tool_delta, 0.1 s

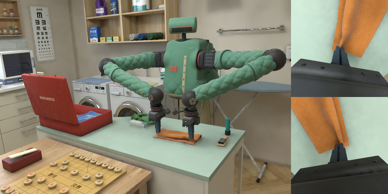R 46 538 1363, 3 100 4, -56 5 -83, 3. L 217 537 1249, 3 100 4, 55 -4 83, 3. Base. Camera 1375, -1 24 97, 100 5 0

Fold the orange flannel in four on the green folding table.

R500500501490500500498 L500500501511500500497 B500500500
